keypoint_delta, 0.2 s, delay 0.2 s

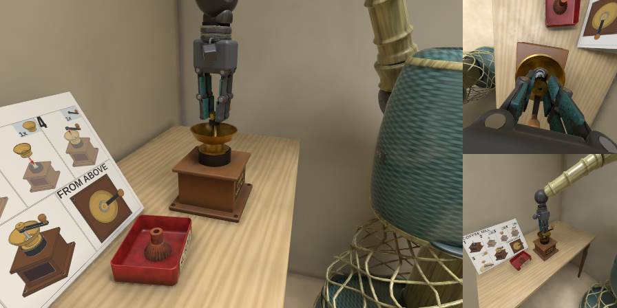R -32 159 623, 0 100 -1, -92 0 39, 25. Camera 388, 1 39 92, 100 -3 0

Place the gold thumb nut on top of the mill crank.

R500500499514501517485500488
